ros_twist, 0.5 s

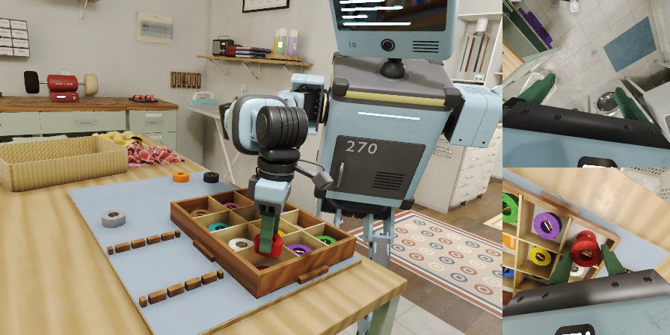R 632 -275 975, 0 0 -100, 100 -9 0, 53. L 418 345 1223, 0 0 -100, 0 100 0, 110. Base. Camera 1200 -236 1278, -95 -14 -29, -17 98 8

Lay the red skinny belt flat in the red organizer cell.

right_twist: {linear: {x: 0.000, y: 0.000, z: -0.089}, angular: {x: 0.00, y: 0.00, z: 0.00}}
right_gripper: {position: 0.044}
left_twist: {linear: {x: 0.000, y: 0.000, z: 0.000}, angular: {x: 0.00, y: 0.00, z: 0.00}}
left_gripper: {position: 0.110}
cmd_vel: {linear: {x: 0.000, y: 0.000}, angular: {z: 0.000}}
